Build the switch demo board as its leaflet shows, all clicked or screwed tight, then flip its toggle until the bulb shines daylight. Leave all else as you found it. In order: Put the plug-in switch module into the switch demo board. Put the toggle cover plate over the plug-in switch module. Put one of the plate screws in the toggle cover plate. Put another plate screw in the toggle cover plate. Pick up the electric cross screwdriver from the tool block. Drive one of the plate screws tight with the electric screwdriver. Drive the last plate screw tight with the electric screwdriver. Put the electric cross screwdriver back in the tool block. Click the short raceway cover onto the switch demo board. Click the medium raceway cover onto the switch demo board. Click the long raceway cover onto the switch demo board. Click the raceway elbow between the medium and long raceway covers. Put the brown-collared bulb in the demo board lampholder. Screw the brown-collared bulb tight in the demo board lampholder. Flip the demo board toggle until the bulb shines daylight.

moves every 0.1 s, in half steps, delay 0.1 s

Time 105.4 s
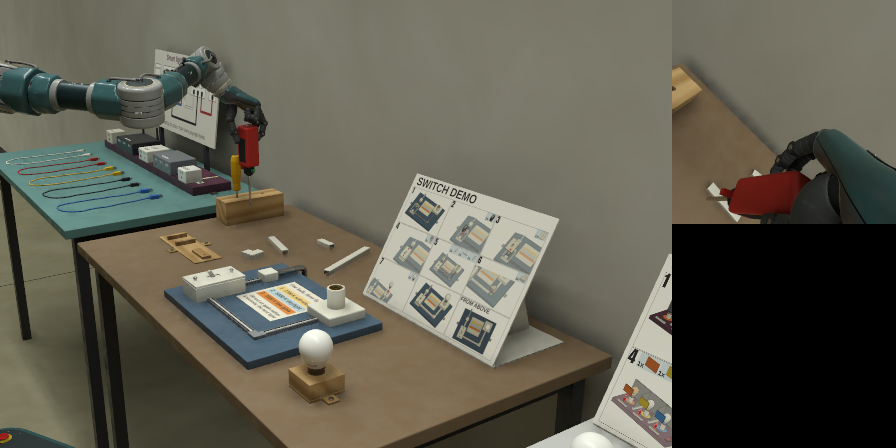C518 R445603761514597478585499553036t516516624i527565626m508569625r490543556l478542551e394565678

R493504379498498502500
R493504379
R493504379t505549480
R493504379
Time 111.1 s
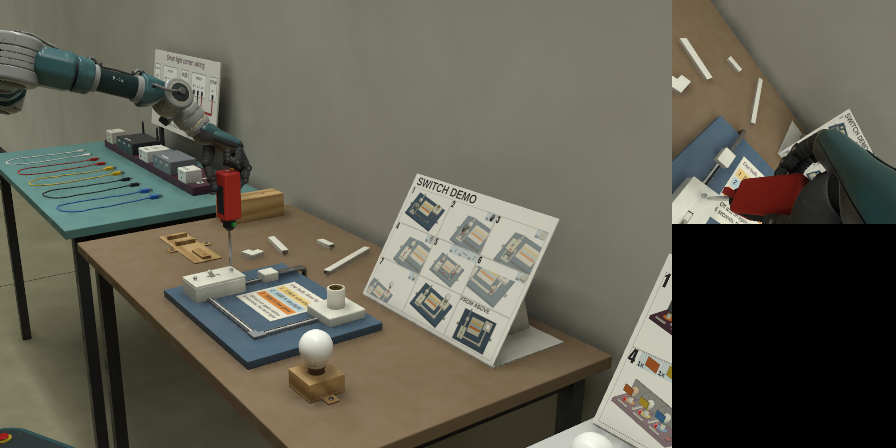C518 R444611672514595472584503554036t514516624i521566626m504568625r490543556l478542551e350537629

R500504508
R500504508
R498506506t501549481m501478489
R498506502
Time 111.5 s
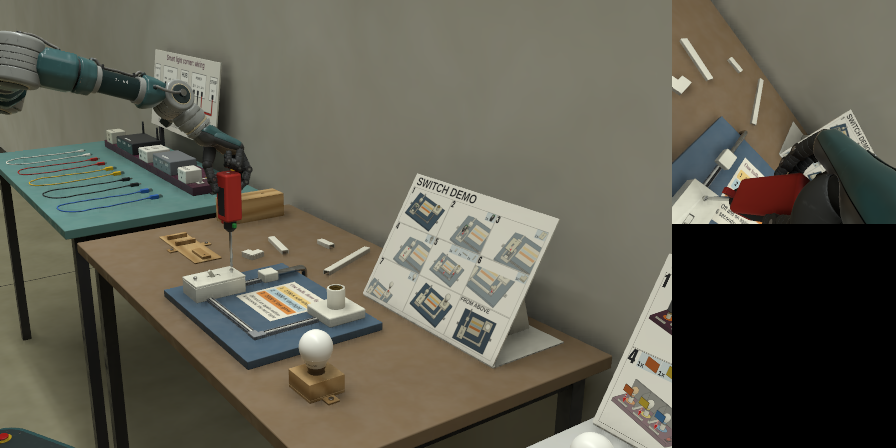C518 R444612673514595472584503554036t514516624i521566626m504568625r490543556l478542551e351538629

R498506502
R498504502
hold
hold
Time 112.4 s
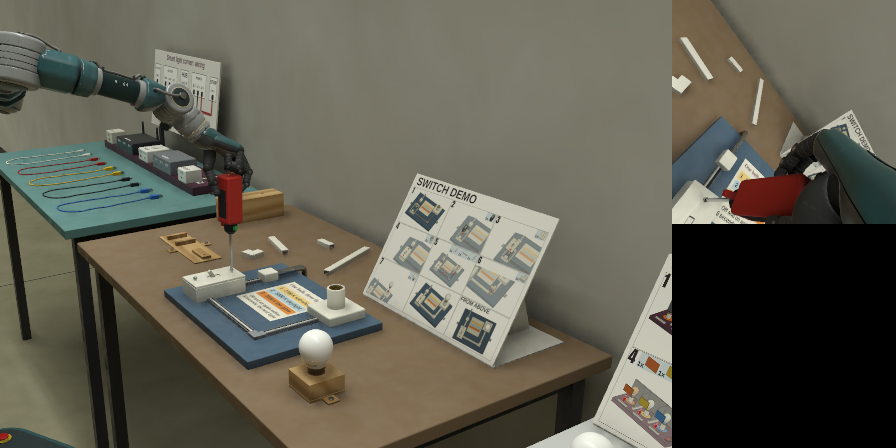C518 R444613673515595472584502554036t510516624i521565625m504568625r490543556l478542551e352538629

R498518500t506549481m501477489
hold
Rt510550480i499476490
hold
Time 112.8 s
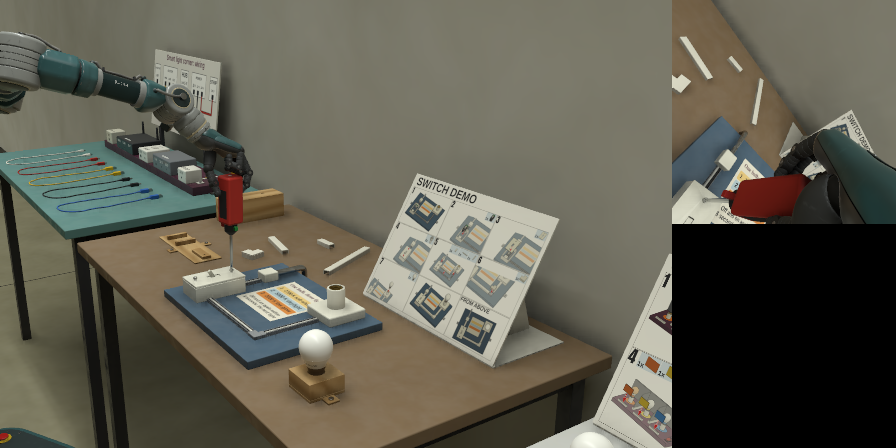C518 R444614673516595472584502554036t510515624i521565625m505568625r490543556l478542551e352538630

hold
hold
hold
hold
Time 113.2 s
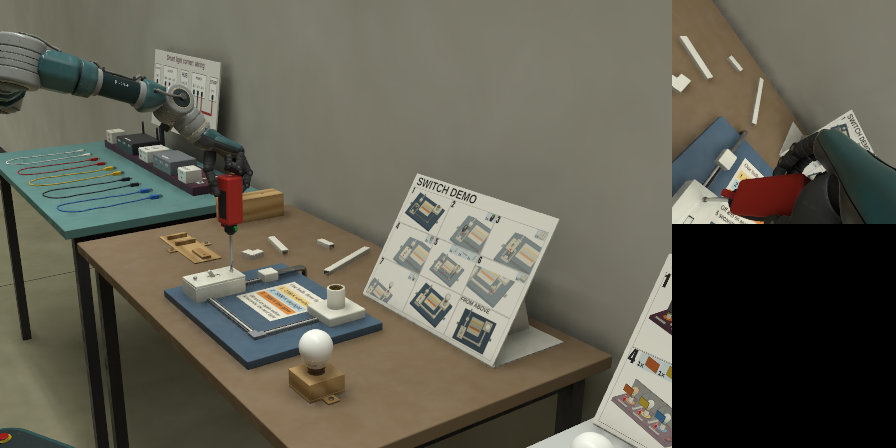C518 R444614673516595472584502554036t512515624i523564625m506568625r490543556l478542551e352538630

R496516500
hold
hold
hold
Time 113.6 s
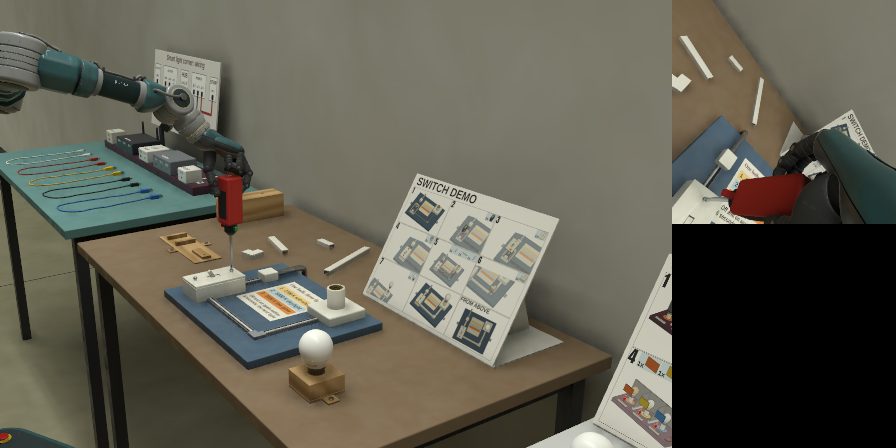C518 R444614673515595472584502554036t512515624i523564625m506568625r490543556l478542551e352538630

hold
hold
hold
hold
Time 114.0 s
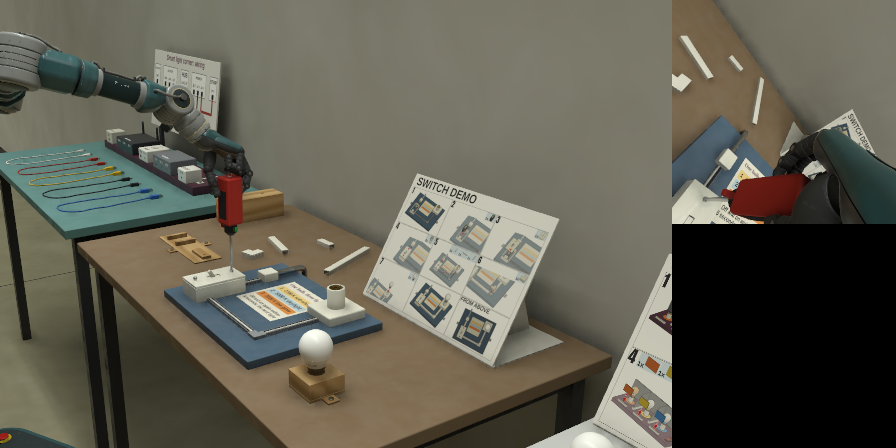C518 R444614673515595472584502554036t512515624i523564625m506568625r490543556l478542551e352538630

R496514502
hold
hold
R496514500
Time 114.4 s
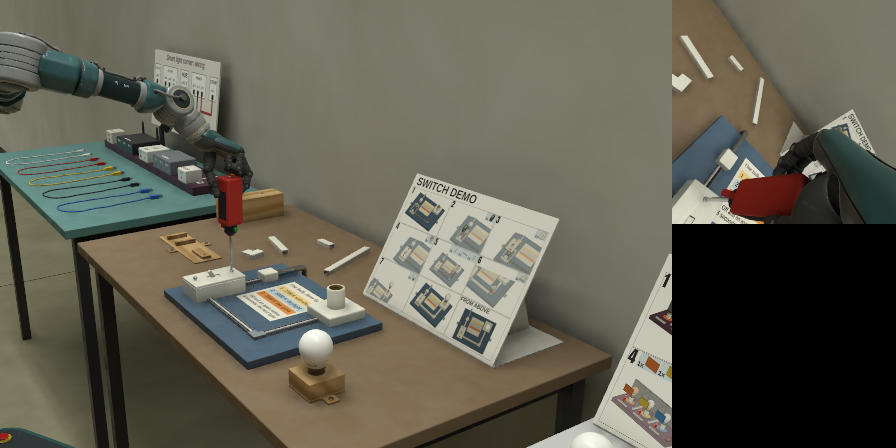C518 R444614673515595472584502554036t512515624i523565625m506568625r490543556l478542551e352538630

hold
Rt507550481
hold
R498514502
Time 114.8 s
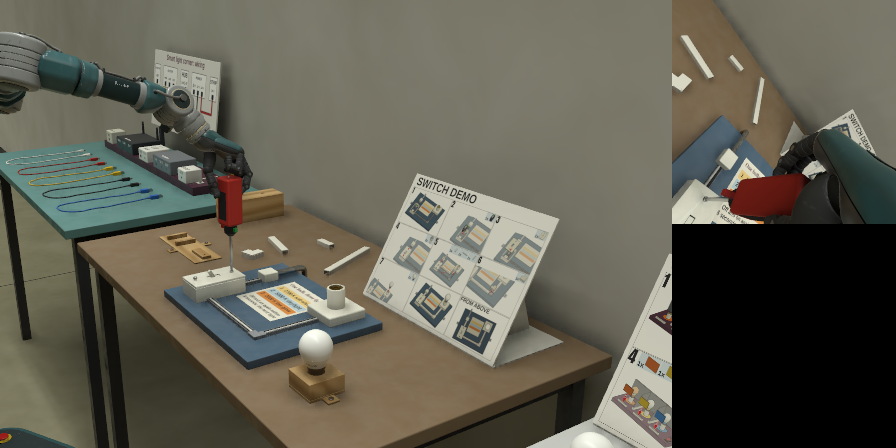C518 R444615673515595472584502554036t512515624i523564625m506568625r490543556l478542551e352538630

hold
hold
hold
Rt515552480i497481492
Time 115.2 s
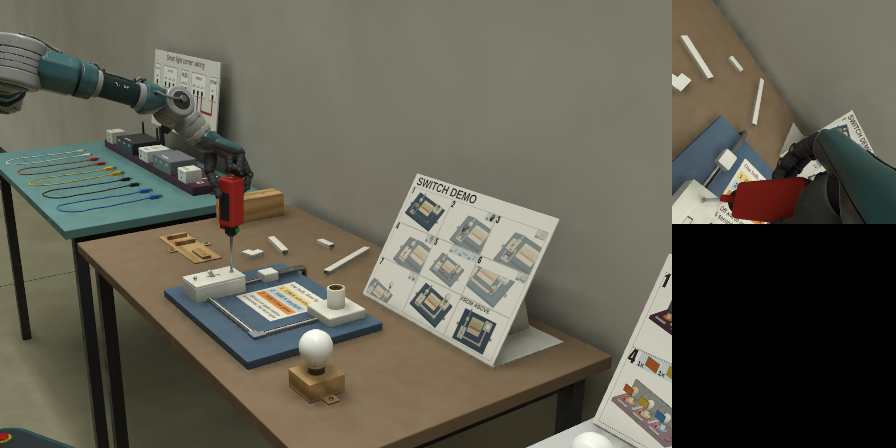C518 R445615673517595473583501555036t505514624i524561624m507568625r490543556l478542551e352539629

hold
R494514502t516552480i497480492
hold
Rt517552480
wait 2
Rt518552479i495480491
hold
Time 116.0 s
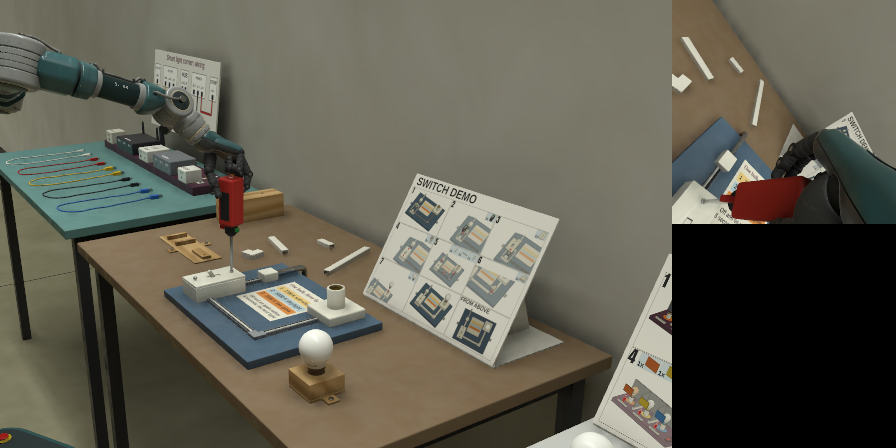C518 R444615673517595473583501556036t506514624i525561625m507568625r490543556l478542551e352539629

hold
Rt519552479
hold
hold
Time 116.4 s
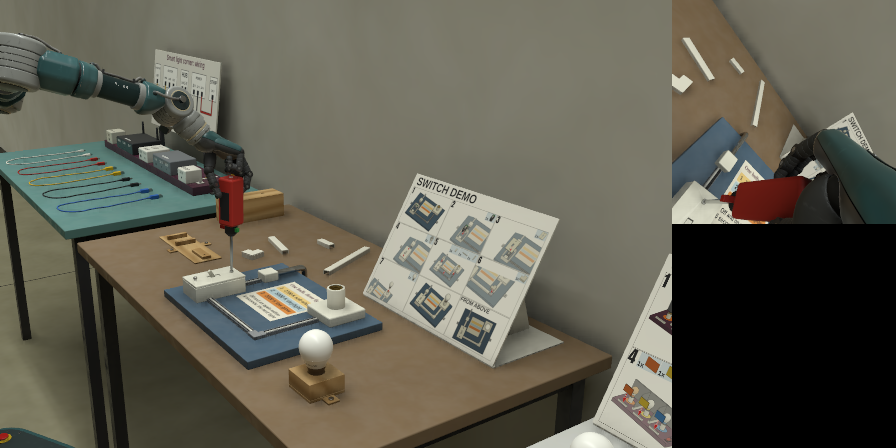C518 R444615673517595473583501556036t506514624i521562625m506568625r490543556l478542551e352539629

R496510500
R496508500t520552479
R494504500498504504500
R494500502498500504500
R492498502500494502500
